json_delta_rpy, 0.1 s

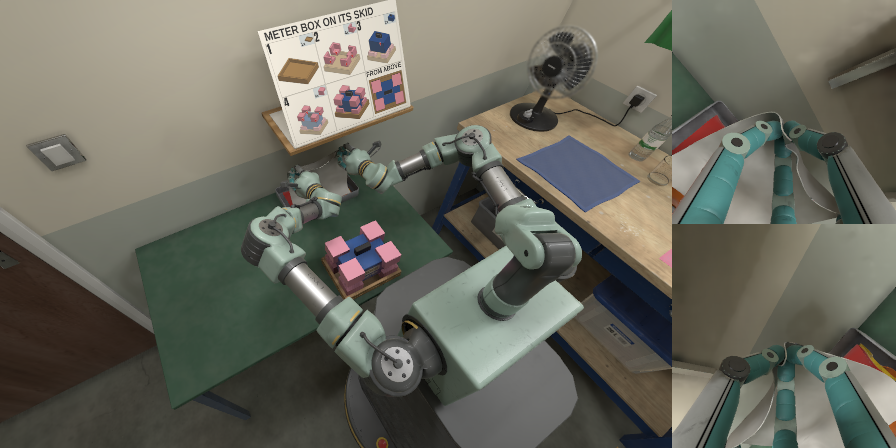R 743 -103 211, 97 0 -26, -26 0 -97, 0, tips 0 -7 148, 7 6 149, -6 6 148. L 740 92 205, 96 0 -27, 27 0 96, 1, tips 0 7 149, 7 -5 149, -8 -6 149. Base. Camera -19 373 993, 51 -30 -81, -51 -86 0

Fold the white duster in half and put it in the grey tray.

{"right": {"position": {"x": 7.8, "y": 0.4, "z": -4.4}, "rotation": {"roll": -0.4, "pitch": 0.6, "yaw": 0.0}}, "left": {"position": {"x": 7.3, "y": 0.1, "z": -5.2}, "rotation": {"roll": -0.3, "pitch": 1.2, "yaw": 0.0}, "grip": 0.00}}
